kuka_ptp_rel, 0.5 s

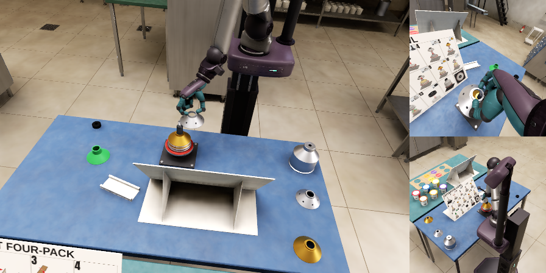R joints 34 32 -1 134 7 -28 33, 412 -224 232, 35 15 -93, 39 -92 -1, 17, tips 17 24 107, 17 69 108, 6 45 66, -10 42 59, -21 40 53. Torso joints 887. Base. Camera 1227 -146 893, -73 -2 -68, -9 99 7

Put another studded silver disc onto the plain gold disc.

PTP_REL {A1 6.10, A2 1.21, A3 1.19, A4 -2.80, A5 -6.20, A6 1.54, A7 1.72}
GRIP(2.2)
